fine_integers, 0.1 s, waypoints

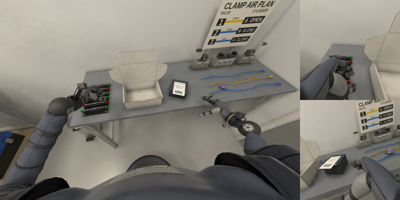R 402 -360 928, 46 68 -57, 88 -45 18, 96, tips 15 -12 123, 21 106 124, 4 106 125, -13 107 122, -28 104 102. L 509 220 973, 27 -54 -80, -90 -43 -2, 22, tips 15 -28 124, 24 -64 126, 6 -65 126, -10 -40 67, -21 -39 60. Camera 123 -9 1435, 58 -7 -81, -12 -99 0
40228,-35988,92757,-20798,-14149,-12252,9600,1494,-1202,12307,2111,10563,12425,394,10632,12533,-1255,10667,12163,-2814,10436,10223,50899,21995,97341,22833,-14521,7771,2152,1518,-2767,12447,2389,-6355,12585,604,-6483,12551,-1010,-3983,6656,-2116,-3944,5984

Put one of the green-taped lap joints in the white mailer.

40127,-36019,92730,-20801,-14152,-12248,9600,1492,-1200,12307,2112,10562,12425,393,10631,12533,-1256,10666,12164,-2815,10434,10224,50830,23577,97279,22379,-15158,7338,1968,1519,-2815,12346,2390,-6197,12483,606,-6560,12541,-1013,-3982,6633,-2088,-3948,5982
